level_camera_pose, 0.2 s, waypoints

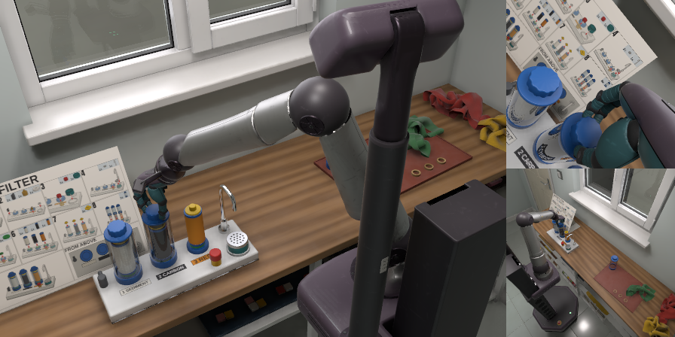R -271 862 972, 0 100 -1, -78 1 63, 34, tips 15 21 124, 24 70 125, 6 70 125, -10 42 56, -22 41 51. Base. Camera 1868, -2 61 79, 100 4 0
R432715493500600499422501563034t500500500i500500500m500500500r500500500l500500500 B500500500

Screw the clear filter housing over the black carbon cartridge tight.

R432715493500600500501500600020t502517496i499493499m501492497l500501500
